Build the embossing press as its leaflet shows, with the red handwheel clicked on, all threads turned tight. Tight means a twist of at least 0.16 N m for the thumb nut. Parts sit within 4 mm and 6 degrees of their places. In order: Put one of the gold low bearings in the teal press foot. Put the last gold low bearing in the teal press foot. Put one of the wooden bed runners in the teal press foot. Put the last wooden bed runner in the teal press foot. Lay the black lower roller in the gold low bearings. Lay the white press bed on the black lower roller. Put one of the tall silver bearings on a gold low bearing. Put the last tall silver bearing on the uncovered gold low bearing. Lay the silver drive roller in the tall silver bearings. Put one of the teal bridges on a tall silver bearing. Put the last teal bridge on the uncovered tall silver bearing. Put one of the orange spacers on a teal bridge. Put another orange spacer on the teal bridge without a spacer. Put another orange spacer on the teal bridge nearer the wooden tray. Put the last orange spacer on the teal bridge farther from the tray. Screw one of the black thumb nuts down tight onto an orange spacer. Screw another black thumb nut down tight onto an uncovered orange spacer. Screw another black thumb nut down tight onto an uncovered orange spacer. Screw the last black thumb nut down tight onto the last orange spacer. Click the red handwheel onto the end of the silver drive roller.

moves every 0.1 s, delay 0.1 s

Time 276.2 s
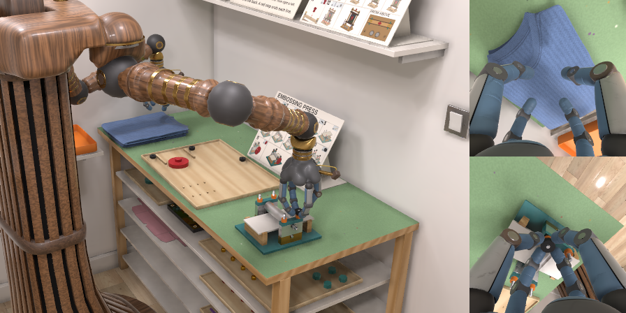C523 R552728669500600500403500476023t500478680i523499679m500521680r480500680e497615590 L415724907500600500563500422070t500545679i545500679m500455679r455500679e335691851

R499500499499546500500t500512495i486501493m500487493r513500492
R498499499499546500500i488500494
R498499499500546500500e501506501
R498499499500546500500
R498499499500546500500e502504502
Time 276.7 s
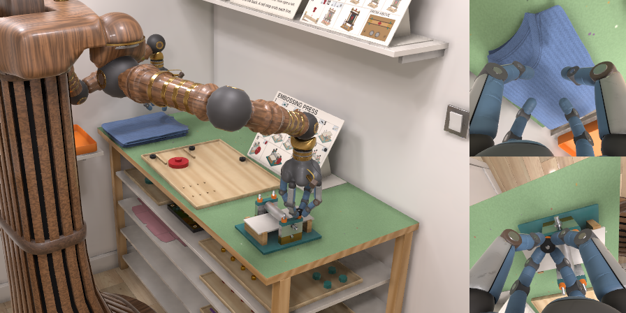C523 R552728669500600500421500561020t500480679i521500678m499520679r481500679e496618590 L415724907500600500563500422070t500545679i545500679m500455679r455500679e335691851

R498499499500546500500
R497499500500546500500
R497499500500546500500e501506501
R498499500500546501500i490498495m502487493
R498499500500546501500e502506502
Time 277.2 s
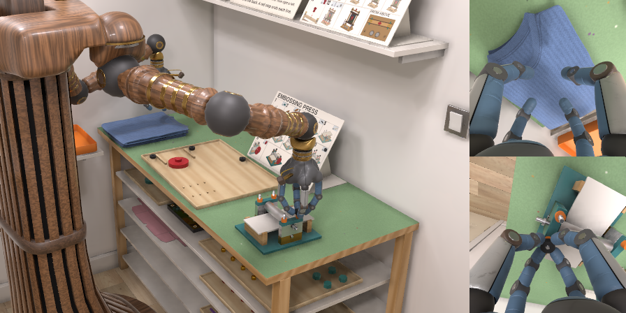C523 R553728669500600500498500600020t500480679i521500678m499520679r481500679e495620589 L415723907500600500563500422070t500545679i545500679m500455679r455500679e335691851

R497499500500546500500
R497499500500546500500e500507500
R497499500500546500500
R497499500500546500500e500507500
R498499500500546500500
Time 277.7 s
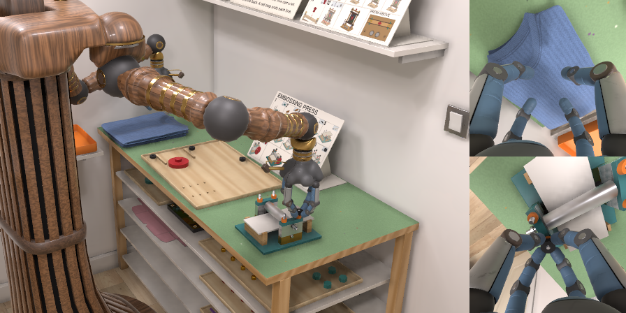C523 R553728668500600500577500563020t500480679i521500678m500520679r481501678e495624588 L415723907500600500563500422070t500545679i545500679m500455679r455500679e335691851

R498499501500545501500e500508500
R498499501500545501500
R498499501500546500500e500509501
R498499501500546499500e499508500
R498499501500546500500
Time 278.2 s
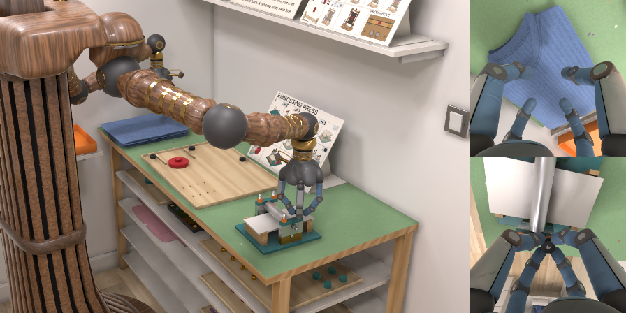C523 R552728668499600500598500479020t500480679i521500678m500520679r481501678e494628587 L415723907500600500563500422070t500545679i545500679m500455679r455500679e335691851

R498499500500546500500e500510501
R498499500500546500500
R498499501500546500500e499509500
R499499501500546500500
R499499500500546499500e500510502
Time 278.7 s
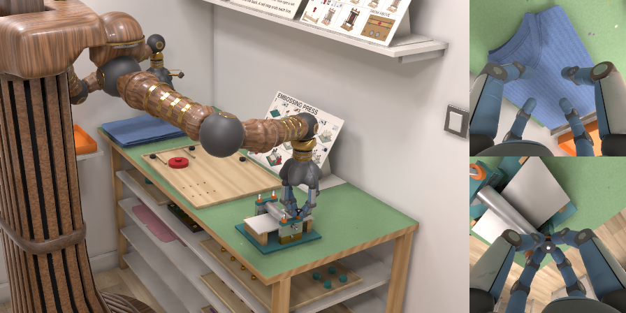C523 R552728668499600500545500410020t500480679i521500678m501520679r481501678e492633586 L415723907500600500563500422070t500545679i545500679m500455679r455500679e335691851

R499499500500541499500t500509495m499486493
R499499500500524500500
hold
hold
Rm500487493
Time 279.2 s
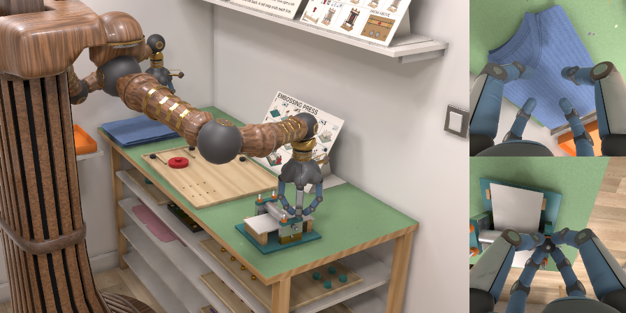C523 R552728669500600500489500401020t500480679i521499678m500520678r481501678e491637586 L415723907500600500563500422070t500545679i545500679m500455679r455500679e335691851

R499499500500498500500t500504498i495499498m500494497r506500497
R499499500500495500500t500499500i501500500m500500501r500501500
R499499500500490500500m500501500r499500500
R499499500500483500500t500499500i502500500m500502500r498500500e504493502
R499499500500470500500t500498499i502500499m500502499r498500499
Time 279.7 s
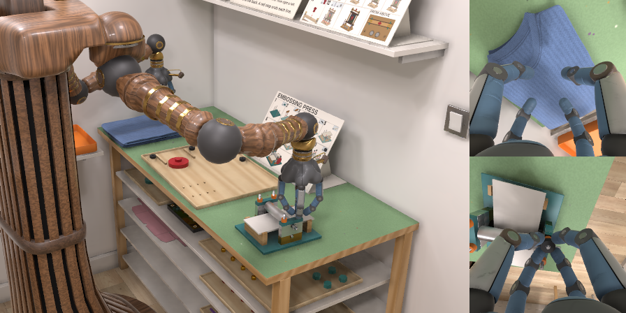C523 R552728669500600500497500400023t500479679i523500678m500521679r480500679e491637586 L415723907500600500563500422070t500545679i545500679m500455679r455500679e335691851

R499499500500459500500t500497500i503500500m501503500r497500500e505491503
R498499500500455500500t500497500i502500500r497500500
R499499500500454500500i500499500e505490503
R499499499501454500500i499500500
R499499499501454500500t500499500r499500500e504492503
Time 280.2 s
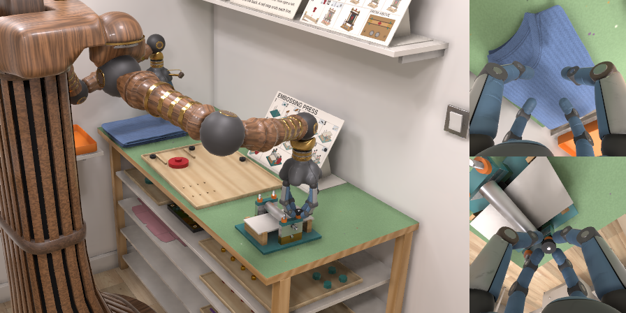C523 R552728669500600500567500425030t500475679i525500678m500524679r476500678e493631587 L415724907500600500563500422070t500545679i545500679m500455679r455500679e335691851

R499499500500454500500i500500501m500501500r499500500
R499498500500454500500i501500501r499500500e506491505
R499499500500454500500
R499499500500454499500e504492503
R499499500500455500500r499500500
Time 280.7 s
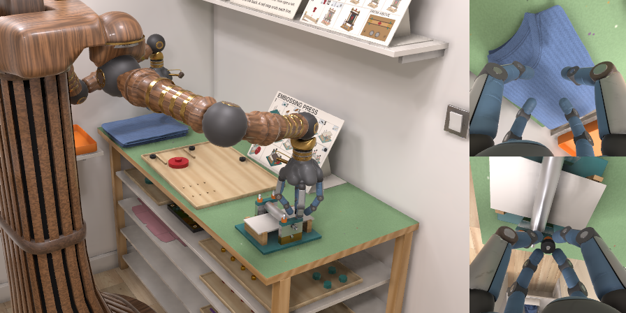C523 R552728669500600500600500506031t500474679i525500679m501525679r475500678e494626588 L415723907500600500563500422070t500545679i545500679m500455679r455500679e335691851

R499498500500455500500e504495504
R499499500501454500500
R499500499500454500500e503493502
R498500499500454500500
R499498501500454500500e504492503
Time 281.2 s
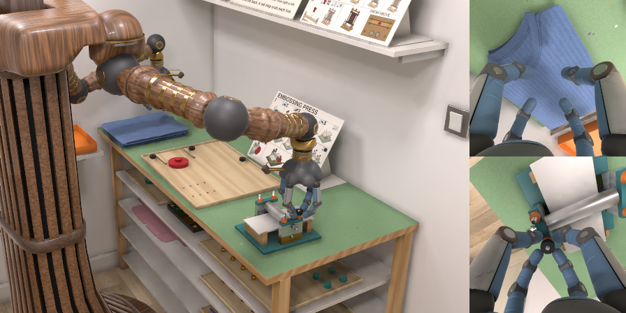C523 R552728668500600500558500582031t500474679i525500679m501525679r474500678e495623588 L415724907500600500563500422070t500545679i545500679m500455679r455500679e335691851

R499498500500454500500
R498499500500454500500
R499499499500454500500e504495504
R499499499500454500500
R499499500500455499500e503494503
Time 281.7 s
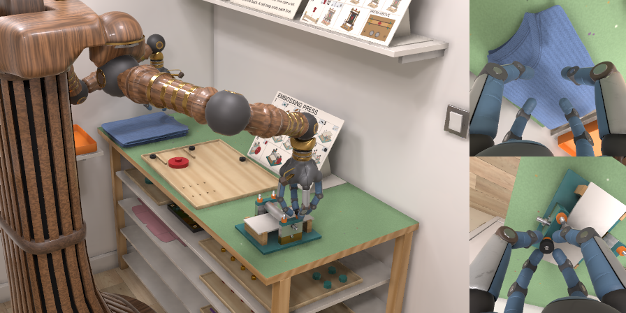C523 R552728669500600500480500598031t500474679i525500679m501525679r474500678e496619589 L415724907500600500563500422070t500545679i545500679m500455679r455500679e335691851

R499499500500455499500
R499498500500454500500
R499499500500454500500e503496503
R499499500500455500500
R499499500500468500500
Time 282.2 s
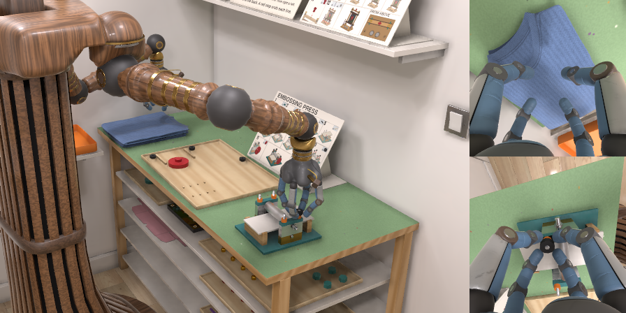C523 R552728669500600500407500538031t500474679i525500679m501525679r474500678e497616590 L415724907500600500563500422070t500545679i545500679m500455679r455500679e335691851

R499499500
R499499500500498500500
hold
Rt500502500i499500500m499498500
R499499500500502499500t500505500i495500500m499494500r504500500
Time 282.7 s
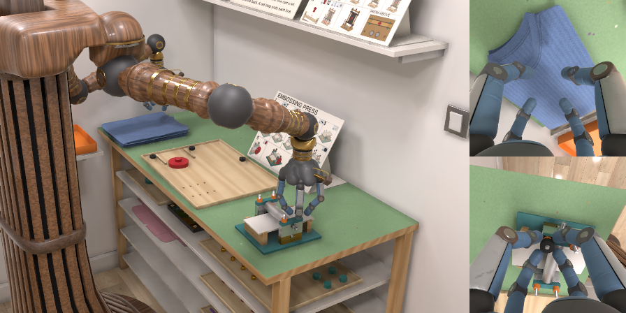C523 R552728669499600500400499510031t500474679i525500679m501525679r474500678e497616590 L415723907500600500563500422070t500545679i545500679m500455679r455500679e335691851

R499499500500504499500t500505500
R498499499500509500500t500506500i495500500m500494500r504500501
R498499500501514500500t500500499i499500499r505500500e501500501
R499499500500526500500t500500499m500499499r505500500
R499500500500538500500t500503498i498501499m500497498r502500499
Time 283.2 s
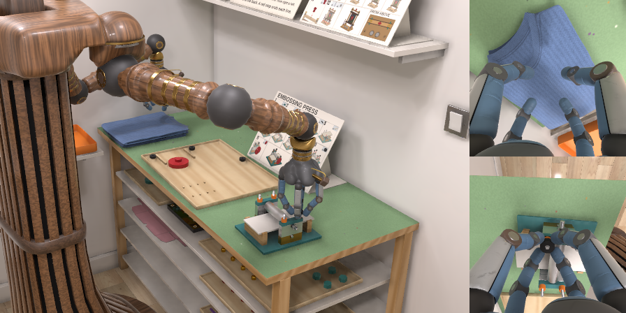C523 R552728669500600500403500523023t500478680i522499680m500521680r478500679e497616590 L415723907500600500563500422070t500545679i545500679m500455679r455500679e335691851

R499500500500544500500t500508497i491501496m500491495r507500496e502505502
R498499499500546500500t500512495i485501493m500484492r512499493
R498499499500546500500t500514494i482500491m500481490r516499491e501504501
R498499500500546500500
R498499500500546500500i484499492r516500491
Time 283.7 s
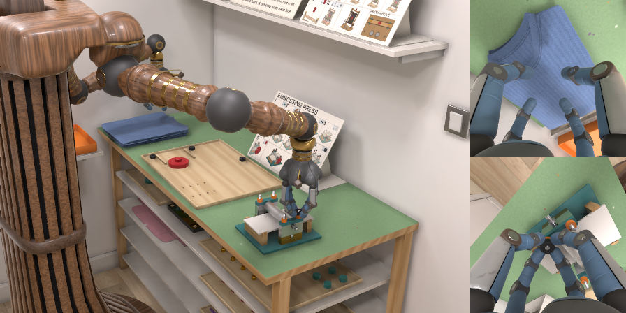C523 R552728669500600500451500587020t500480679i520500678m499519679r480500679e496618589 L415723907500600500563500422070t500545679i545500679m500455679r455500679e335691851

R499499500500546500500e502507501
R499499500500546500500m502482490
R498499500500546500500e501505501
R498499499500546500500
R498499499500546500500e500506500
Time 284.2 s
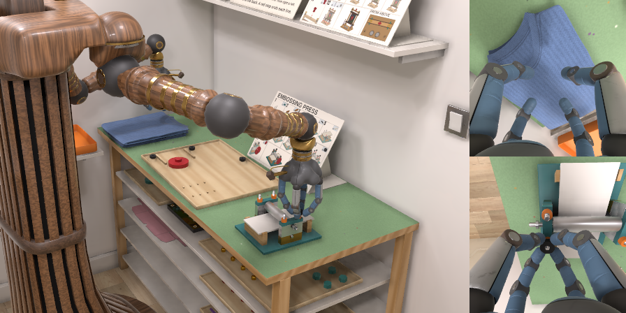C523 R552728669500600500538500592020t500480679i519501679m499520679r480500679e495621589 L415723907500600500563500422070t500545679i545500679m500455679r455500679e335691851

R498499500500546500500
R498499500500546500500e500507500
R498499500501546500500
R498499500500546500500e499507499
R498499500500546500500m498481490
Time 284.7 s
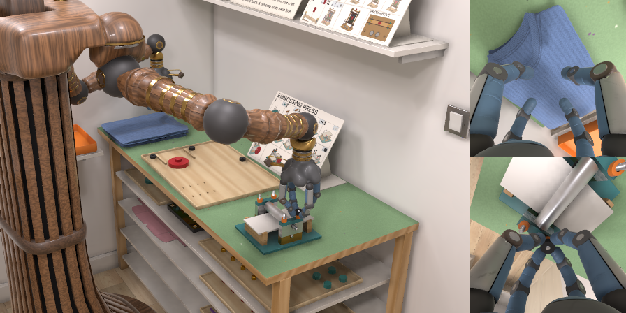C523 R552728669500600500596500528020t500480679i520499679m502520679r480502678e494626587 L415724907500600500563500422070t500545679i545500679m500455679r455500679e335691851

R498499500500547500500i483503491m495481490r515494492e501508502
R498499500500547500500i483506491m492481491r516491492
R498499500500546500500i484509491m490481490r515488492e500509501
R498498499500546500500i485511492m487482491r515488492
R499499500500547500500i485513492m485482490r515487492e500509501
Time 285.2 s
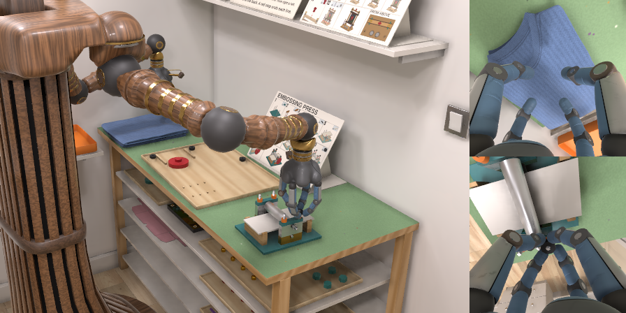C523 R552728669500600500582500442018t500481679i519493678m508519679r481507678e493630587 L415724907500600500563500422070t500545679i545500679m500455679r455500679e335691851

R499499500500547500500t501511494i486515492r514487492
R498499499500547500500t501511494i487516493m483482490r514484492e500510502
R497498499500547500500
R497498499500539500500t501511494i489518494r515480492e500507501
R496498499499520500500t501512493i489514493m479487492
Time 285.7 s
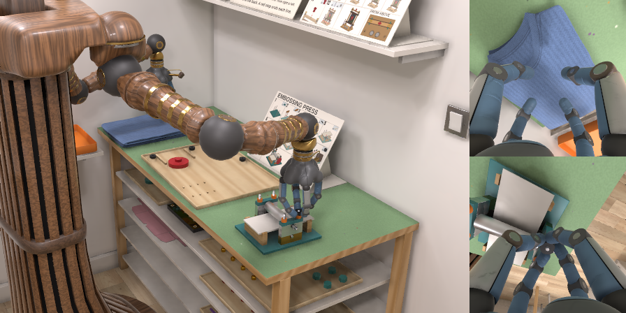C523 R553728669500600501507501400015t500481679i517495678m512515677r481510678e491635586 L415724907500600500563500422070t500545679i545500679m500455679r455500679e335691851

R495498499499506500500t501512494m479488493
R495498500t501511493
Rt501511493
Rt501506497i494504497m494493496r510493495
R495496500t500501500i499501500m499499500r501499500
Rt500499500i501500500m499501500r499500500
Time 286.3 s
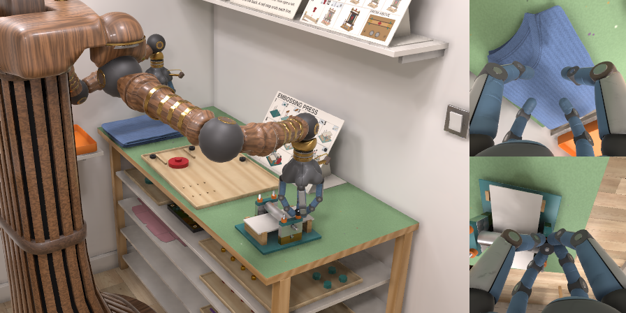C523 R553729669500600500489500401013t500481679i517495678m514514677r479508678e492636586 L415723907500600500563500422070t500545679i545500679m500455679r455500679e335691851

R496495500t500499499i501501499m498502500r498499500
R497490500t500499499i501502499m497502500r497499500
R498481500500499500500t500498500i501502499m497502500r496500500
R494476509500493500500t500495500i504503499m495509500r495497500
R486479525500482500500t500496500i505503500m492509501r497495500
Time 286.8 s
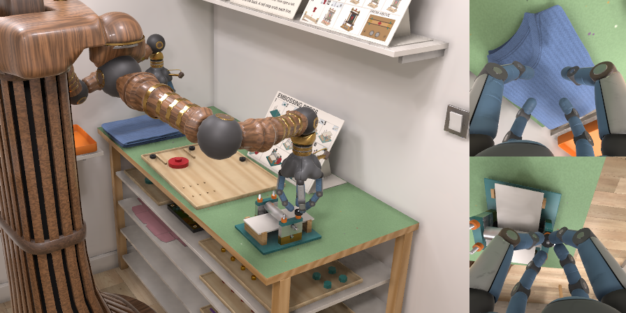C523 R552723669500600500490500400020t500477679i520496678m512517677r476508679e491634586 L415723907500600500563500422070t500545679i545500679m500455679r455500679e335691851

R479485539500472500500i505503501m491507501r498494500e520490518
R475492548500467500500m493503501r500496500e525492524
R472498552500464500500m496501501r500497500e528498530
R471500553500463501500m498501501e529501533
R472500552500463501500m498501500e529500535
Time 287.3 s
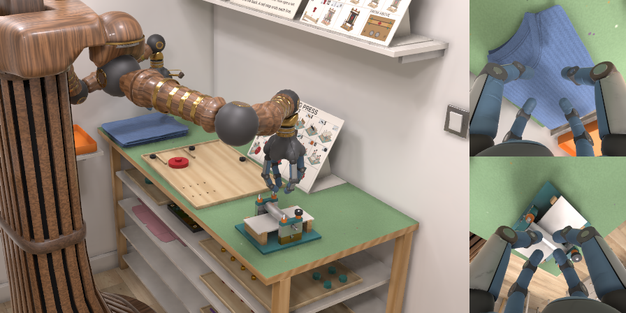C523 R539718693500600500547500412032t500474679i525500678m501526679r474501679e501629595 L415724907500600500563500422070t500545679i545500679m500455679r455500679e335691851

R472501551501463500500m499500500e528501539
R472502552501463500500e528500543
R472503551501463500500e527501547
R472503551501463500500e525502550
R472503551500463500500
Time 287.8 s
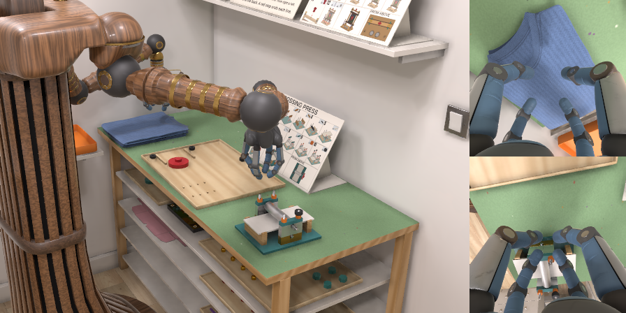C523 R526719720500600500591500459033t500474679i526500678m500526679r474500679e517629618 L415724907500600500563500422070t500545679i545500679m500455679r455500679e335691851

R473504551500463501500
R473505551501464501500e517504556
R472505551501464500500e514503558
R472505551501463500500e511503559
R472506551501463500500e507504560
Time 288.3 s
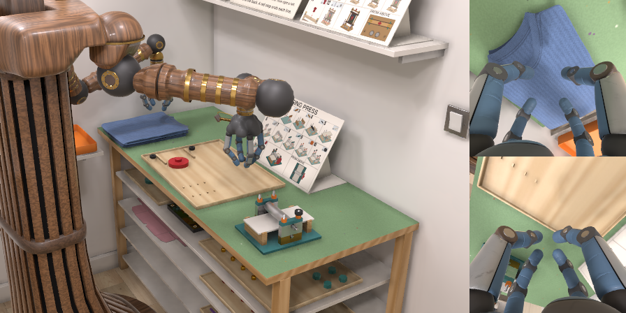C523 R509722752500600499593500537032t500474679i526500678m500526679r474500679e527630648 L415724907500600500563500422070t500545679i545500679m500455679r455500679e335691851

R473506551501464500500e503505561
R473506551501464500500e500504559
R472506550501463500500e496504560
R472505550501463500500e492504560
R473505550501463500500e489503558
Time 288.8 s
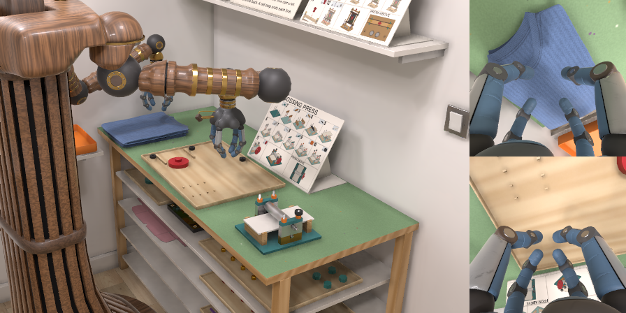C523 R493726781500600499545501589032t500474679i526500678m500526679r474500679e528631683 L415724907500600500563500422070t500545679i545500679m500455679r455500679e335691851

R473505550501463500500e486503556
R473505550501463500500e482505556
R473505551501464500500e479507553
R473505550502464500500e476506552
R473506550502463500500e473506550
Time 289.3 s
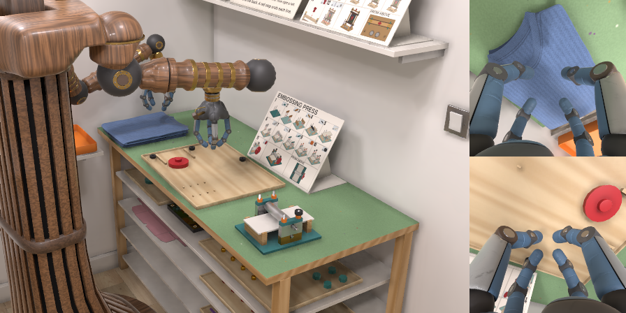C523 R478730810499600499475501597032t500474679i526500678m500526679r474500679e519633715 L415724907500600500563500422070t500545679i545500679m500455679r455500679e335691851

R474506550501463500500e469506550
R474505550501463500500e465506550
R473505550502463500500e462507548
R474507549502465499500e459509544
R476510545502467499500e457512541
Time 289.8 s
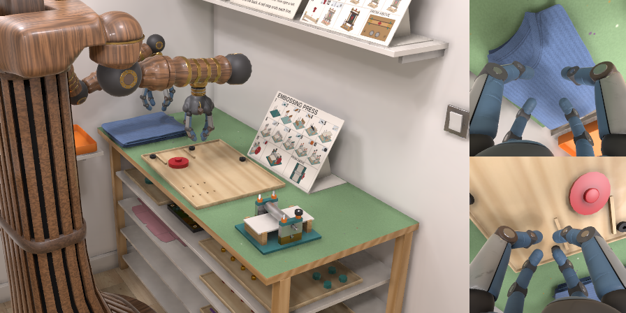C523 R463734839499600499417500555032t500474679i526500678m500526679r474500679e501636743 L415724907500600500563500422070t500545679i545500679m500455679r455500679e335691851

R481515535502474500500e463515530
R490520519502486500500e475514518
R498517506502495499500e488511506
R502508499
hold
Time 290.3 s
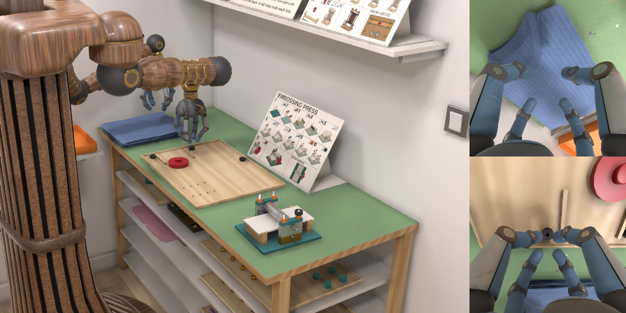C523 R456742853500600499403500525032t500474679i526500678m500526679r474500679e485642757 L415724907500600500563500422070t500545679i545500679m500455679r455500679e335691851

hold
hold
hold
hold
hold
R501499497
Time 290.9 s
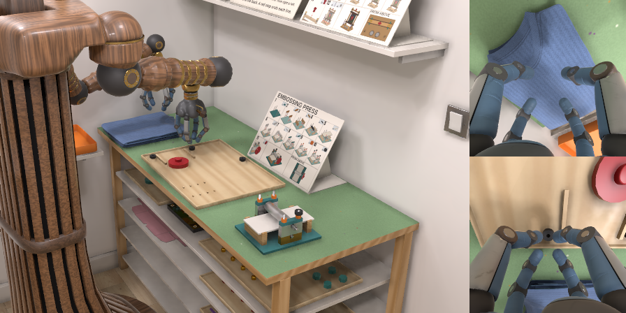C523 R456742853500600500403500526032t500474679i526500678m500526679r474500679e485642756 L415724907500600500563500422070t500545679i545500679m500455679r455500679e335691851

hold
hold
hold
R500510499
R500520499
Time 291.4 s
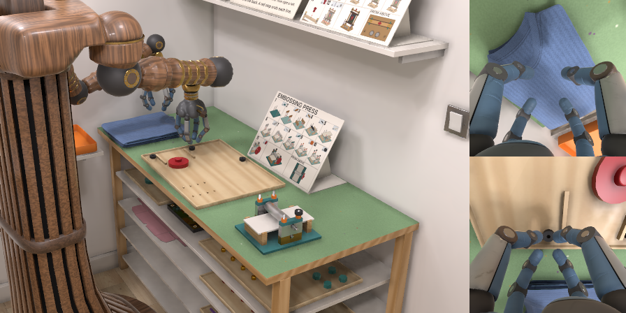C523 R456742852500600500403500526032t500474679i526500678m500526679r474500679e486642756 L415724907500600500563500422070t500545679i545500679m500455679r455500679e335691851

R500522498
R500518498
R499510499
hold
R499502498
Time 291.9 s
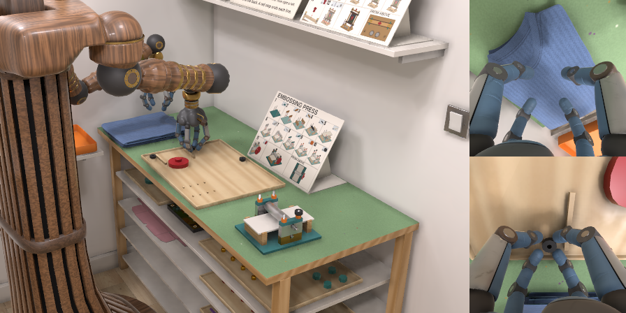C523 R457752853500600500403500526031t500475678i526500678m500525678r474500678e483648757 L415724907500600500563500422070t500545679i545500679m500455679r455500679e335691851

Rt500499501r500500501
Rt500502501i499500501m500499501r502500501
Rt500504501i496500501m500496501r504500501
Rt500505500r505500500
Rt500506500i494500500m499494500r506500500
Rt500506500i494501500m500494500r506500500
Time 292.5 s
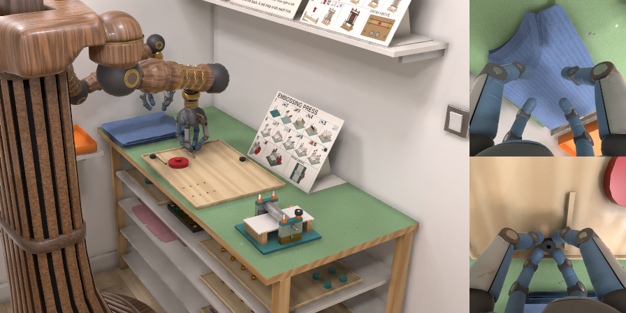C523 R456751853500600500403500526026t500478679i523499679m500523679r477500679e483648757 L415724907500600500563500422070t500545679i545500679m500455679r455500679e335691851

Rt500501500i499501500m500499500r503500500
Rt500504498i495501497m500494497r505500497
Rt500506496i491500495m500491495r508500495
hold
Rt500505497i492500496
